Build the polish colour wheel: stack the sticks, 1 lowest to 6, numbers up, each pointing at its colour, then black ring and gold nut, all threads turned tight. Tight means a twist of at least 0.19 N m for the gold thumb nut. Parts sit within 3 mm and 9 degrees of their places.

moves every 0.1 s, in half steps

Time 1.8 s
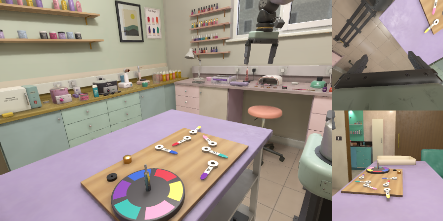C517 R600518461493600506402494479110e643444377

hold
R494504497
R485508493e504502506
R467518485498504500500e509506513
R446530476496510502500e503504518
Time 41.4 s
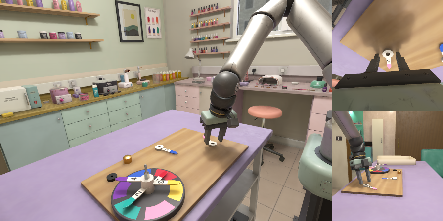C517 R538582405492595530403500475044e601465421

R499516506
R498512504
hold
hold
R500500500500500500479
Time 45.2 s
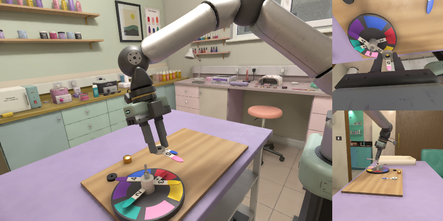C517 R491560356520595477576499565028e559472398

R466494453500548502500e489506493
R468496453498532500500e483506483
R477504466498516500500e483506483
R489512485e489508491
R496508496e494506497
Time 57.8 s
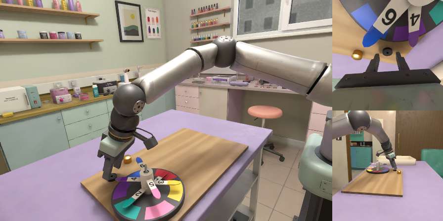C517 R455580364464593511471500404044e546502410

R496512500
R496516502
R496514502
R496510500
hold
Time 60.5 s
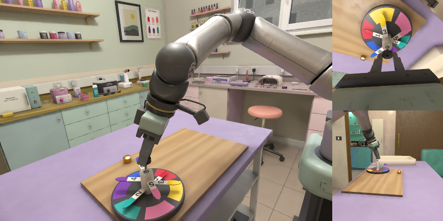C517 R482560347463593507482500402028e559483411

hold
R500504500
R500508500
R500510500
R500512500
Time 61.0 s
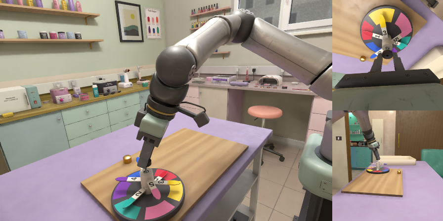C517 R482562347463593507482500402028e559484411

R500516500
R500516500
R500518500
R500520500
R500516500
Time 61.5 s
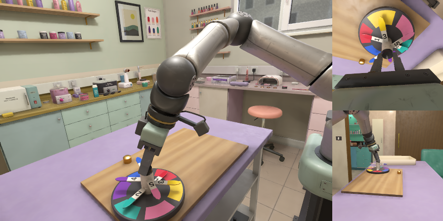C517 R482567347464593507482500402028e557485411

R500508500
R500504500
hold
R500504500500498500500
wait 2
R500500500
hold
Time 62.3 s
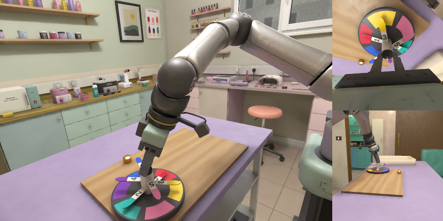C517 R482567347463593507483500401028e557486411

hold
hold
R500500500500500500516
hold
hold
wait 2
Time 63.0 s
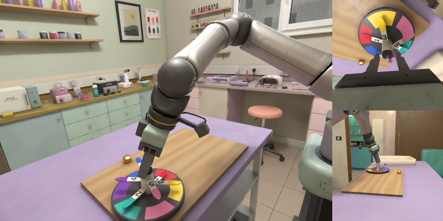C517 R483567347463593507483500401044e557486411

R498492500
R498482502
R490470521500500498500
R477464542499500494500
R463476567497500486500
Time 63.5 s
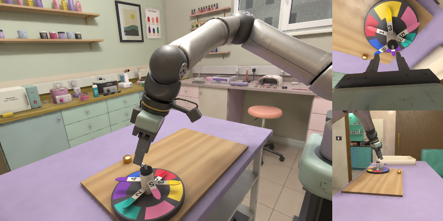C517 R480561351465593506483500401044e559485413

R453498584496500476500
R448516595496500472500
R448526593496500472500
R451536588496500472500
R457546580496500474500
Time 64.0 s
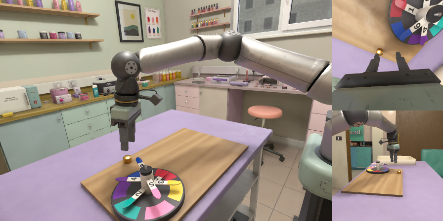C517 R465567378492600501483500401044e553498416

R467552561496500480500
R479552538499500488500
R490542519
R497530506
R498516502
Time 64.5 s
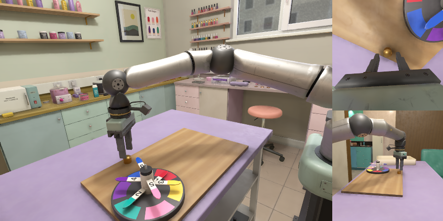C517 R461578385500600500483500401044e546509414

hold
hold
hold
R502508500
R502516500
R502522500
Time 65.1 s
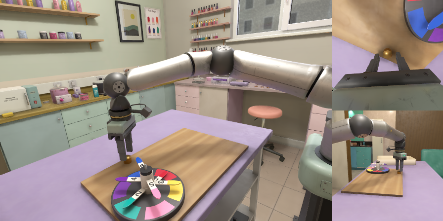C517 R461579385500600500483500401044e546510414

R502524500
R500518500e498498496
R500510500e497488492
hold
hold
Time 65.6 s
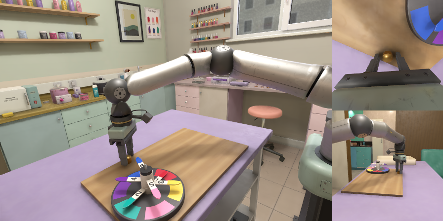C517 R462584385500600500483500401044e546509414

hold
R500500500500498500475
hold
hold
hold
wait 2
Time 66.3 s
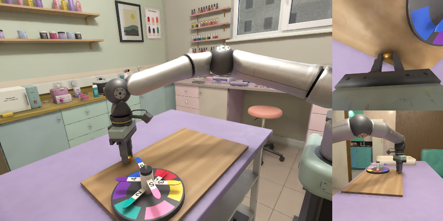C517 R462584385500600500484500401027e546509414

R500488500500500500490
R502474498
R509458485
R517446468500496498500
R530438447500490498500
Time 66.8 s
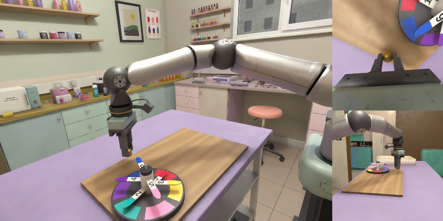C517 R464573380500600500486500401027e548504413

R540442428500484500500
R549450416500482500500
R551458411498480500500
R549464414498480498500
R547470420500484498500
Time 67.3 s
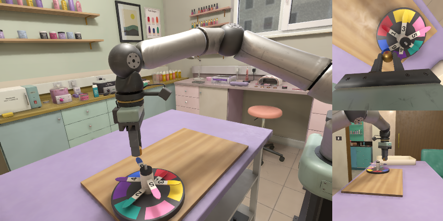C517 R477561357500600500504500400027e551493410

R538480431500488500500
R530488445500492500500
R519498464
R511508483
R504508496
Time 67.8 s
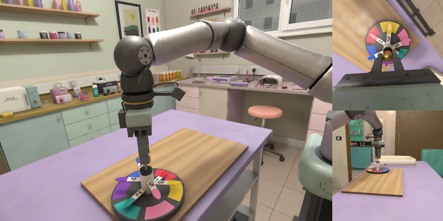C517 R484560347500600500508500400027e550490407

hold
hold
R498502500
R498506500
R500510500
R500512500
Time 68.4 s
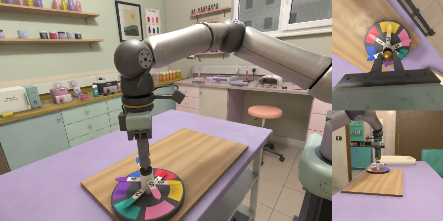C517 R483561347500600500508500400027e550491407

R500514500
R500514500
R500510500
R500504500
hold
hold
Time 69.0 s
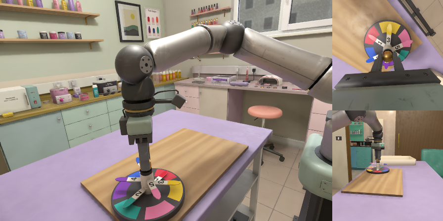C517 R483564347500600500508500400027e549492407

R500504500500524500500
R500504498500552500500
R500504498500580500500
R498504498500604500500
R498504498500614500500
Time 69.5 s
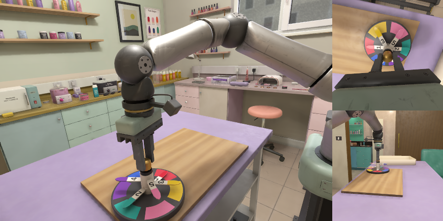C517 R483564347500600500444500417027e551487404

R498504498500614500500
R498504500500614500500
R498504500500616500500e509462469
R498504500500616500500
R498504500500616500500
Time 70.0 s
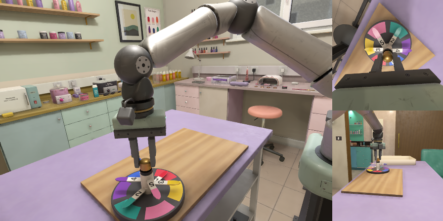C517 R483564346500600500401500511027e553478397

R498504500500616500500
R498504500500614500500
R498504502500614500500e509472461
R498504502500616500500e507480469
R500504502500616500500e503490486
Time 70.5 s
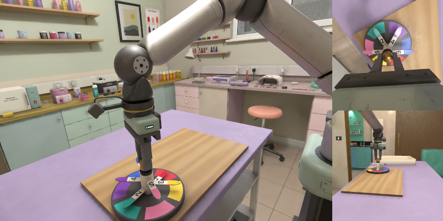C517 R483564347500600500463500593027e556471388

R500504502500614500500e500498496
R500502502500614500500e498504504
R500502502500614500500e498504504
R500502502500614500500e500498498
R500502502500614500500e500498496
